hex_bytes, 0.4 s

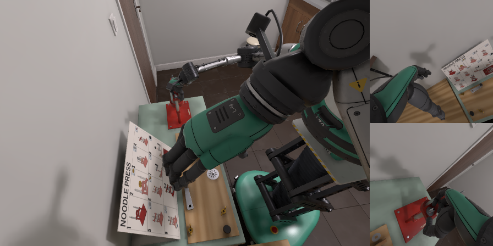R -98 629 728, -2 100 2, -66 -3 75, 19, tips 17 23 107, 17 70 108, 6 44 66, -10 42 59, -22 41 53. L 16 276 156, 0 100 0, 99 0 17, 96, tips 15 12 123, 21 -106 124, 4 -106 125, -13 -107 122, -28 -104 102. Base. Camera 837, -7 75 65, 100 9 0

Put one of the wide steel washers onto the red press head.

7FA7F97D6800800800BBC80A7F87F28077ED7F48007FF8308017D98318037E6831800800800800800800000800800800800800800800800800800800800800800800800800800
